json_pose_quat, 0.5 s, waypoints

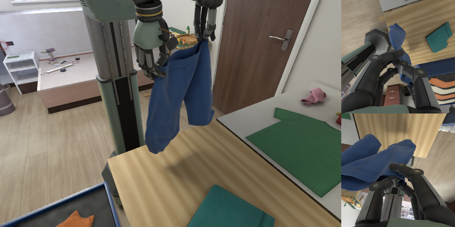R 487 -99 380, -14 15 -98, 6 -99 -16, 0, tips 0 2 142, 23 -10 141, 0 14 150, -23 -8 141. L 484 95 445, 1 0 -100, 89 -45 1, 0, tips 0 -3 140, 23 4 141, 0 -17 149, -23 4 142. Base. Camera 910 -364 594, -65 48 -59, 60 80 0
{"right": {"position": [0.487, -0.099, 0.380], "rotation": [0.079, -0.994, -0.034, 0.069], "gripper": 0.000, "thumb": [0.000, 0.002, 0.142], "index": [0.023, -0.010, 0.141], "middle": [0.000, 0.014, 0.150], "ring": [-0.023, -0.008, 0.141]}, "left": {"position": [0.484, 0.095, 0.445], "rotation": [0.001, 0.851, 0.525, 0.004], "gripper": 0.000, "thumb": [0.000, -0.003, 0.140], "index": [0.023, 0.004, 0.141], "middle": [0.000, -0.017, 0.149], "ring": [-0.023, 0.004, 0.142]}, "base": [0.000, 0.000, 0.000]}

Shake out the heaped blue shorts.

{"right": {"position": [0.490, -0.108, 0.398], "rotation": [0.025, -0.999, -0.008, 0.020], "thumb": [0.000, 0.016, 0.133], "middle": [0.000, -0.009, 0.140], "ring": [-0.023, -0.009, 0.141]}, "left": {"position": [0.488, 0.100, 0.422], "rotation": [0.002, 0.759, 0.651, 0.004], "thumb": [0.000, -0.014, 0.134], "index": [0.023, 0.003, 0.141], "middle": [0.000, 0.006, 0.140]}}
